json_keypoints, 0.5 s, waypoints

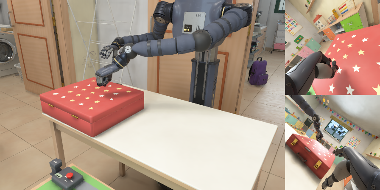R 323 -450 171, 60 22 -77, 72 26 64, 96, tips 15 -12 123, 21 105 124, 4 106 126, -13 107 122, -28 105 102. L 628 -204 135, 12 -9 -99, -75 64 -15, 0, tips 34 -61 105, 20 -42 64, 6 -40 64, -10 -38 59, -22 -37 55. Base. Camera 1341 560 533, -74 -55 -38, -60 80 0
{"right": {"points": [250.8, -476.5, 262.6, 281.5, -464.9, 133.4, 364.9, -434.5, 208.0], "thumb": [14.7, -12.0, 123.0], "index": [21.1, 105.4, 124.3], "middle": [4.1, 105.8, 125.7], "ring": [-12.6, 106.9, 121.5], "little": [-28.3, 104.5, 102.1]}, "left": {"points": [613.6, -192.6, 254.0, 620.5, -197.5, 133.8, 635.5, -210.3, 136.9], "thumb": [34.1, -60.6, 105.1], "index": [20.3, -41.9, 63.8], "middle": [5.6, -40.3, 64.1], "ring": [-9.7, -37.6, 58.5], "little": [-22.0, -37.1, 54.5]}, "base": [0.0, 0.0, 0.000]}

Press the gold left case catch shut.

{"right": {"points": [249.8, -474.9, 262.1, 281.1, -464.1, 133.0, 364.7, -434.7, 207.8], "thumb": [14.8, -12.1, 123.4], "index": [21.0, 105.2, 124.6], "middle": [4.1, 105.9, 125.7], "ring": [-12.6, 107.1, 121.5], "little": [-27.8, 104.8, 102.2]}, "left": {"points": [580.4, -131.0, 298.6, 586.9, -133.9, 178.4, 602.8, -145.6, 181.2], "thumb": [34.2, -64.0, 102.5], "index": [20.4, -41.6, 63.0], "middle": [5.4, -39.5, 64.3], "ring": [-9.8, -38.0, 59.0], "little": [-21.6, -36.8, 55.1]}}
